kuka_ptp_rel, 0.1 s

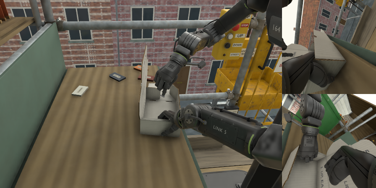R joints 18 41 -44 122 27 -57 7, 451 -96 154, 24 -1 -97, 68 72 16, 0, tips 18 37 67, 15 40 105, 5 37 63, -9 34 56, -19 32 50. L joints 48 29 -93 91 36 -24 -24, 455 -20 34, 50 -7 -86, 11 99 -1, 5, tips 8 -25 104, 18 -42 104, 3 -44 104, -10 -45 102, -23 -45 92. Torso joints 840. Base. Camera 605 507 559, -10 -83 -56, -99 11 1

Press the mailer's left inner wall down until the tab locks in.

L: GRIP(0.0)
